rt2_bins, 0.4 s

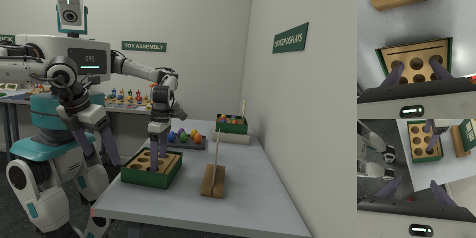R 398 -238 921, 5 42 -91, 99 -12 0, 100. L 462 -6 818, 0 0 -100, 15 -99 0, 86. Base. Camera 847 -767 1200, -37 90 -24, 92 39 5

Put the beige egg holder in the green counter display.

0 128 128 128 128 128 128 56 128 128 121 128 128 128 49 128 128 128
